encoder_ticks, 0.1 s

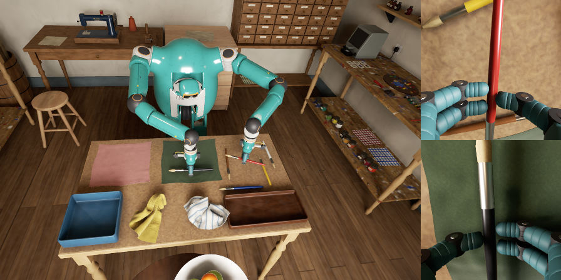R joints 83 22 -79 64 82 -78 -118, 514 -10 9, 0 0 -100, -100 4 0, 13, tips 0 -17 129, 12 14 130, -12 14 131. L joints 73 62 -73 90 -94 78 21, 494 272 49, 1 -1 -100, 92 -38 1, 7, tips 0 14 129, 12 -11 131, -12 -11 130. Torso joints 487. Base. Camera 1316 -81 1000, -71 14 -69, 13 99 7
2994,2298,1154,2781,2985,1157,701,13,0,-17,129,12,14,130,-12,14,131,2881,2752,1220,3076,977,2932,2292,7,0,14,129,12,-11,131,-12,-11,130,487,0,0,2048

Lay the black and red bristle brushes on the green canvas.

2990,2293,1152,2774,2982,1162,682,0,0,-14,128,12,11,130,-12,11,130,2882,2749,1220,3079,974,2934,2326,0,0,11,128,12,-8,129,-12,-8,129,487,0,0,2048
